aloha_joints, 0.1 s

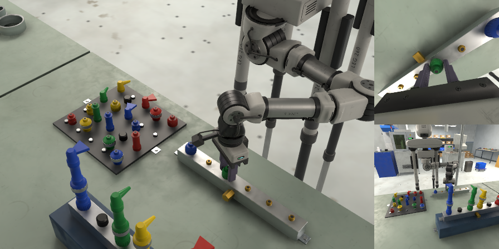R joints -87 91 81 124 84 97 164, 596 166 53, -1 1 -100, -38 -92 0, 34. Torso joints 594. Base. Camera 1262 645 966, -54 -51 -67, -69 73 0
[-1.515, 1.591, 1.409, 2.172, 1.463, 1.701, 2.871, 0.31, 0.594, 0.000, 0.000, 0.000]

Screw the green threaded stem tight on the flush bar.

[-1.514, 1.591, 1.408, 2.174, 1.463, 1.700, 2.866, 0.40, 0.594, 0.000, 0.000, 0.000]
